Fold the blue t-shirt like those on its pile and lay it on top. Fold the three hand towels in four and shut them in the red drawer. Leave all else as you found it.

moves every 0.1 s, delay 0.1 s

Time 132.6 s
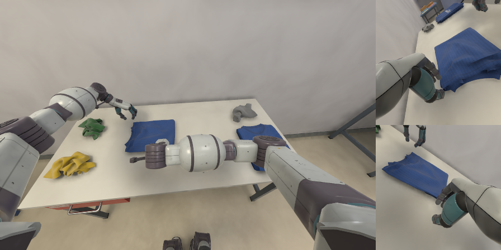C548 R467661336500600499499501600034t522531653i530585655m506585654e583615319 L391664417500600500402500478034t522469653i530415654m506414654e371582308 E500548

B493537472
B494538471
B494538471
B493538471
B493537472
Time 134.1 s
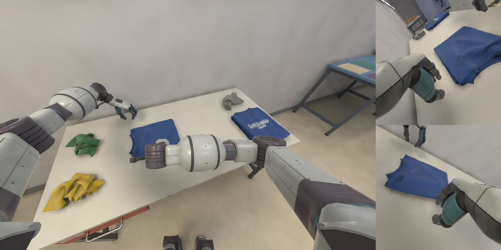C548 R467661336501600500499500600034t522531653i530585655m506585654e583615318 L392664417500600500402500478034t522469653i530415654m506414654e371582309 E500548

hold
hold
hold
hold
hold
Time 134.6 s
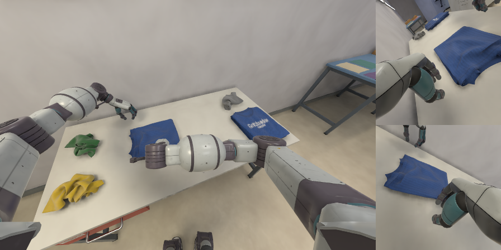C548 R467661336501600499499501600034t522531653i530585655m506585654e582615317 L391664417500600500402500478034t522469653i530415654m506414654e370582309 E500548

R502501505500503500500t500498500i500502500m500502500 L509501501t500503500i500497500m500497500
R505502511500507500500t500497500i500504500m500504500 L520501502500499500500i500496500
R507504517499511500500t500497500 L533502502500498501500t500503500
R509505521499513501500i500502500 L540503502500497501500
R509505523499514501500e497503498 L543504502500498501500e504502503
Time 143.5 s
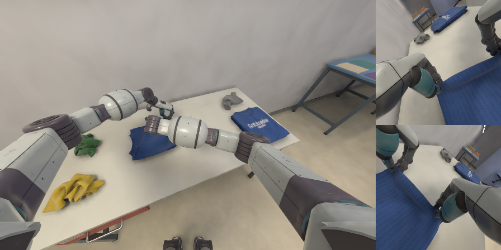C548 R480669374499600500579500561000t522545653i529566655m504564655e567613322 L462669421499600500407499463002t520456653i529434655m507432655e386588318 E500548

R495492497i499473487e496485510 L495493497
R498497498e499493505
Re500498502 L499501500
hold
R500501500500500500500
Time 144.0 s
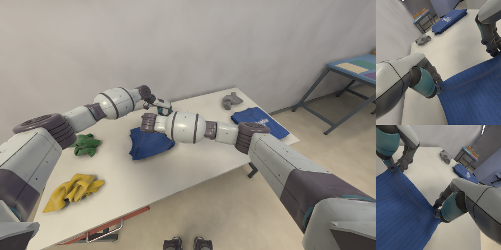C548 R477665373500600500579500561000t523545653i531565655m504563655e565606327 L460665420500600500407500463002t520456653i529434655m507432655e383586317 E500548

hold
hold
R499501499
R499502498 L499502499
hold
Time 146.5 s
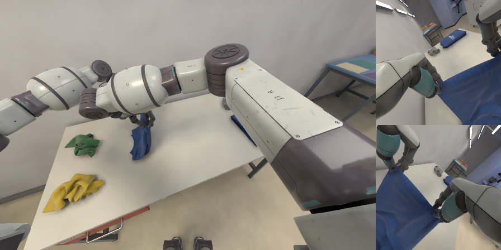C548 R446620360512599505579488560000t523545653i532565655m504563655e529544343 L429620407512599505408513464002t520456653i529434655m507432655e355569297 E500548

R486463493501498497500e480459491 L482463493501499497500
R489461494501498496500e482457489 L484461492501498496500
R492465495501497496500e485461489 L489463493501496495500
R497472496501495496500e493470492 L494472494501495496500
R506478500501492497500 L500479497501493497500
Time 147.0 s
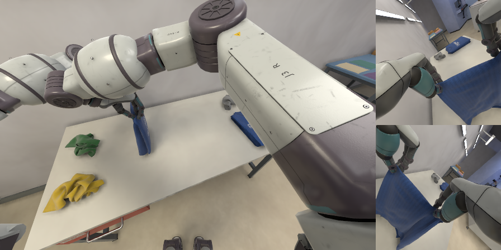C548 R440601358518598508575481563000t523545653i532565655m504562655e518522338 L421601404518598508411520460002t520455653i529434655m507432655e348563289 E500548

R515480505501490498500e520485503 L505480499501491497500
R524484508501489498500e530491507 L509484499501489498500
R530486510501489498500e537496509 L511486499502489498500
R533487511502489498500e542498508 L513487499502489497500
R533491512502490498500e544503507 L512491499502489497500
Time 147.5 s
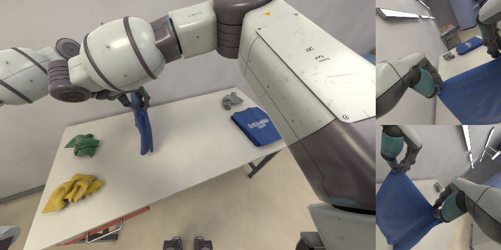C548 R451591361520597514561476576000t523545653i532565655m504562654e529514339 L425591403520597514420525445002t519455653i529434655m507432655e344559283 E500548

R532496512501490498500e543506506 L513495499502489498500
R531499512501489498500 L514498499502489498500
R531500512502489499500 L515500499501489499500
R532499513502489499500 L516499499502489499500
R532500513501489499500 L519499499502489499500
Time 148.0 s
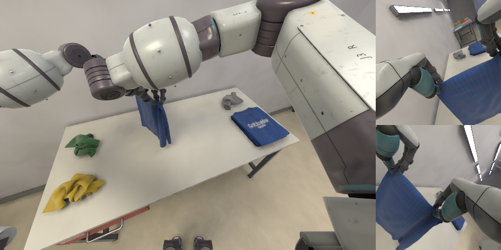C548 R468590368520596521543472586000t523546653i532565655m504562654e553515342 L432590403519596521434528430002t519455653i529434655m507432655e342557281 E500548

R533500514501489499500e544490494 L521500498502490499500e501496504
R533500515501489499500e545490492 L522500499502490499500
R533499516501489499500e547493490 L522500499502489499500
R533500516502489499500e547495489 L522501499501489499500
R533501516502489500500e547496487 L523501499501489499500
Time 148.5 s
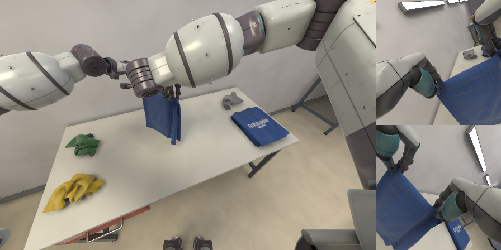C548 R486589377517595527524469592000t524546653i532565655m504562654e576510338 L443590403516595528450532419002t518455653i529434655m507432655e343556283 E500548

R531501516501489500500e547498486 L522501499501489499500
R530499516501489500500e546499484 L522498499502489499500
R529500515501489500500e545501482 L521499499501489500500
R528500516500488500500e545503481 L521500498501489500500
R528498517500488501500e544503479 L521500498500489500500
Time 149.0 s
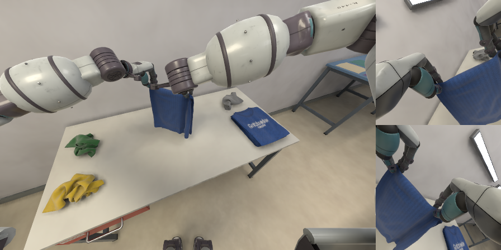C548 R502590385512594532504467594000t524546653i532565655m504561654e600509331 L455589403512594532469534411002t518455653i529435654m507432655e349560291 E500548

R528501517500489501500e542506479 L521503498499488500500
R527499518500489501500e539505478 L522498499500488501500
R526499518500489501500e536506477 L522499498501489501500
R525501518500488501500e533508478 L522501497500489501500
R523499518500489501500e529506479 L520499497500489501500
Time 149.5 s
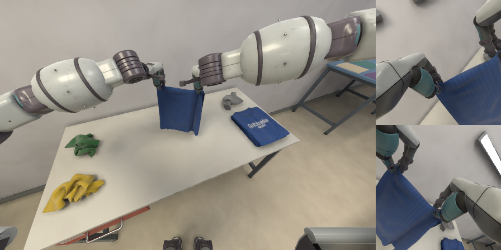C548 R515590394505594534484468593000t524546653i532565655m504561654e621511319 L466590402505594534488534407001t517455653i529435654m507432655e358564302 E500548

R519500514500491501500e522506484 L517501497500491501500
R514500510500493501500e516504488 L512501499500493500500
R507500506 L505500499
L501499500500499501500
hold
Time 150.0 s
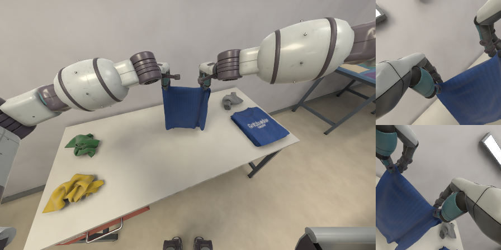C548 R523589400500594534473468591000t524546653i532565655m504561654e631513312 L473589401501594534500534406001t517455653i529435654m507432655e366566311 E500548

hold
hold
hold
R501500501 L500499500
R501499502 L500499501
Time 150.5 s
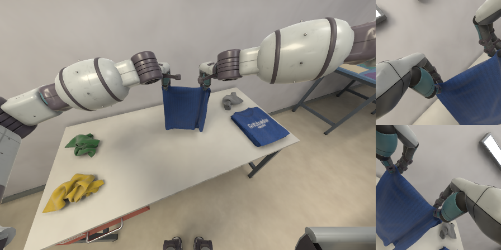C548 R523589400500594534473468591000t524546653i532565655m504561654e631513312 L473590401500594534500534406001t517455653i529435654m507432655e367566311 E500548

R501499501 L500499501
hold
hold
hold
hold
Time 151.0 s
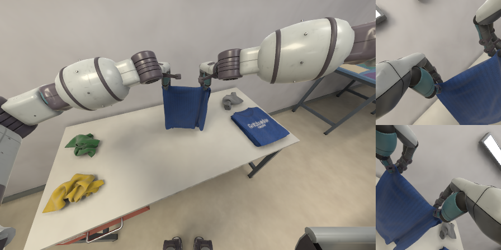C548 R523589400500594534473468591000t524546653i532565655m504561654e632513312 L473589401500594534500534406001t517455653i529435654m507432655e367566312 E500548

hold
hold
hold
hold
hold
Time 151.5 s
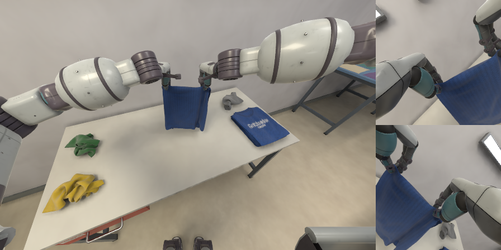C548 R523589400500594534473468591000t524546653i532565655m504561654e632513312 L473589401500594534500534406001t517455653i529435654m507432655e367566312 E500548

hold
hold
hold
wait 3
B500498500
B500497501
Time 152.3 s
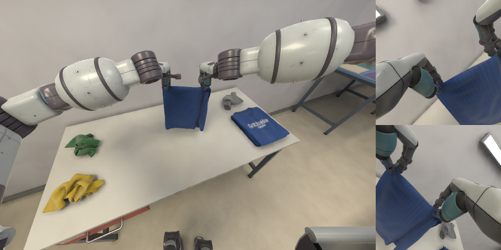C548 R523589400500594534473468591000t524546653i532565655m504561654e632513312 L473589401500594534500534406001t517455653i529435654m507432655e367566312 E500548

B500495501
B500493502
B500492502
B500490503
B501488503
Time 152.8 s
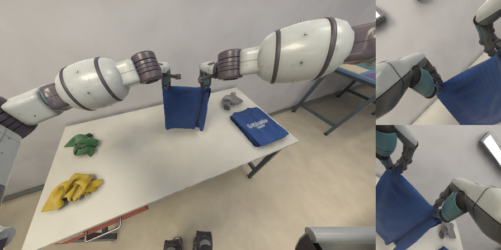C548 R523589400500594534473468591000t524546653i532565655m504561654e632513312 L473589401500594534500534406001t517455653i529435654m507432655e367566312 E500548

B501486504
B500485504
B500483505
B501481505
B501480506
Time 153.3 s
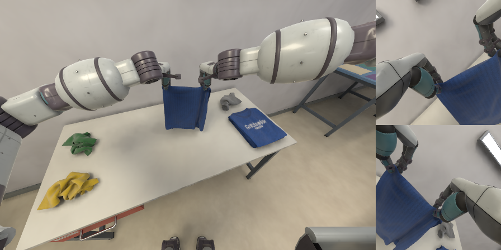C548 R523589400500594534473468591000t524546653i532565655m504561654e632513312 L473589401500594534500534406001t517455653i529435654m507432655e368566311 E500548

B500479506
B500477506
B501475506
B501473507
B501472508
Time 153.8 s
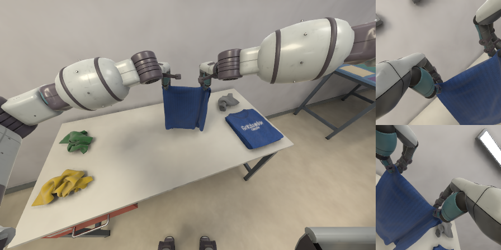C548 R523589400500594534473468591000t524546653i532565655m504561654e632513312 L473589401500594534500534406001t517455653i529435654m507431655e368566312 E500548

B501471508
B501470508
B501469509
B501468509
B500466509
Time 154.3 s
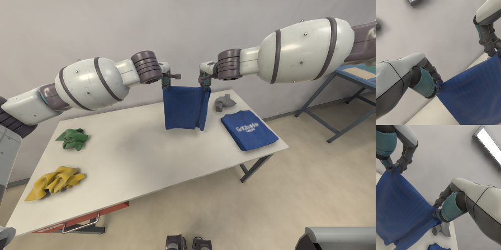C548 R523589400500594534473468591000t524546653i532565655m504561654e632513312 L473589401500594534500534406001t517455653i529435654m507431655e368566312 E500548

B500465509
B501464510
B502464510
B501463510
B501462510
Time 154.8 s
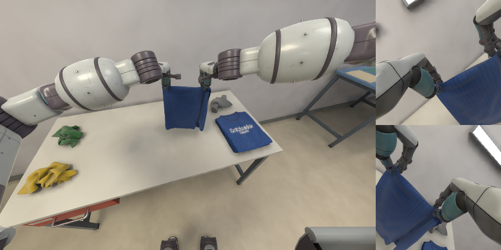C548 R523589400500594534473467591000t524546653i532565655m504561654e631513312 L473589401500594534500534406001t517455653i529435654m507431655e367566312 E500548

B501461511
B501461511
B501460511
B501460511
B501460511
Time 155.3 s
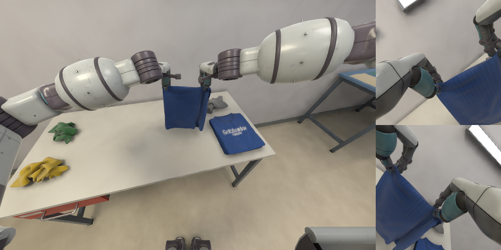C548 R523589400500594534473467591000t524546653i532565655m504561654e631513312 L473589401500594534500534406001t516455653i529435654m507431655e367566312 E500548

B502459511
B502459511
B501459511
B501459511
B501459511
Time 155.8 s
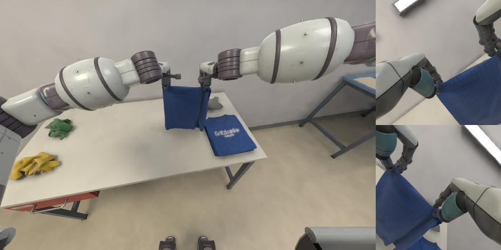C548 R523589400500594534473468591000t524546653i532565655m504561654e631513312 L473589401500594534500534406001t516455653i529435654m507431655e367566311 E500548

B501459511
B501459511
B501459511
B501460511
B502461511
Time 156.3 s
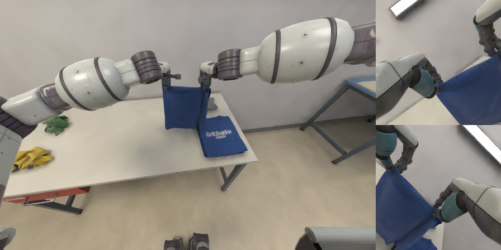C548 R523589400500594534473468591000t524546653i532565655m504561654e632513312 L473589401500594534500534406001t516455653i529435654m507431655e367566312 E500548

B502461511
B501461511
B501462510
B501463510
B501464510
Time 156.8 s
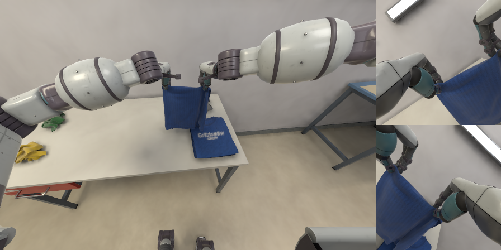C548 R523589400500594534473468591000t524546653i532565655m504561654e632513312 L473589401500594534500534406001t516455653i529435654m507431655e367566311 E500548

B501465510
B501466509
B501467509
B501468509
B501469509
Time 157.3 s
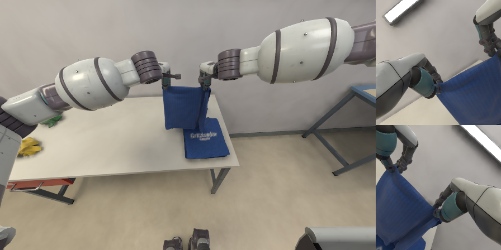C548 R523589400500594534473468591000t524546653i532565655m504561654e632513312 L473589401500594534500534406001t516455653i529435654m507431655e367566312 E500548

B500470508
B500471507
B501473507
B501474507
B501475507
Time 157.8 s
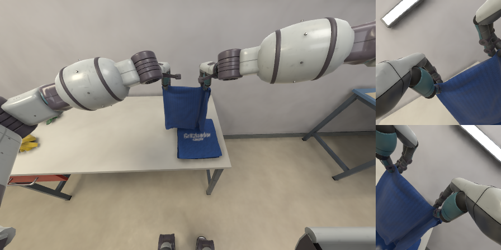C548 R523589400500594534473467591000t524546653i532565655m504561654e631513312 L473589401500594534500534406001t516455653i529435654m507431655e367566312 E500548

B501477507
B500479506
B500481505
Lt509464484 B500482505
B501483505
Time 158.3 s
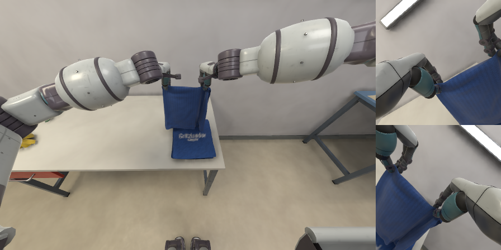C548 R523589400500594534473468591000t524546653i532565655m504561654e631513312 L473589401500594534500534406001t516455653i529435654m507431655e367566312 E500548

B501485504
B500487503
B500489503
B500490503
B500492502
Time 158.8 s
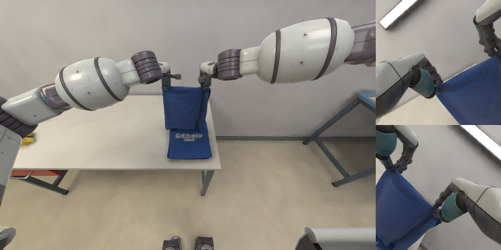C548 R523589400500594534473468591000t524546653i532565655m504561654e631514311 L473590401500594534500534406001t516455653i529435654m507431655e367566311 E500548

B500494501
B500496501
hold
hold
hold
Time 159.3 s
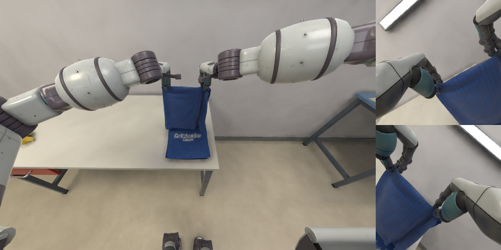C548 R523589400500594534473468591000t524546653i532565655m504561654e631513312 L473589401500594534500534406001t516455653i529435654m507431655e367566312 E500548

hold
hold
hold
hold
hold
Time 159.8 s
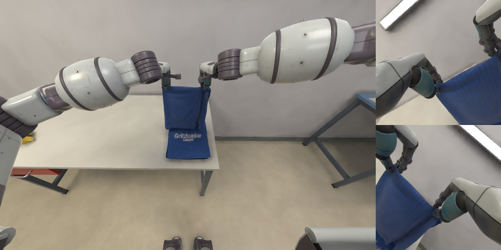C548 R523589400500594534473467591000t524546653i532565655m504561654e631513312 L473589401500594534500534406001t516455653i529435654m507431655e367566312 E500548

hold
hold
hold
hold
hold
hold
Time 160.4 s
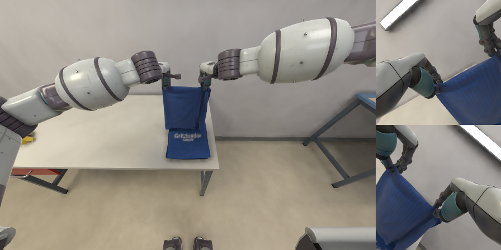C548 R523589400500594534473467591000t524546653i532565655m504561654e631513312 L473589401500594534500534406001t516455653i529435654m507431655e367566312 E500548

hold
hold
R501500504 L501500504
R502500509501500500500 L502500509501500500500
R504500515502500500500 L504500515502500500500
R505501519502500500500 L505500519502500500500
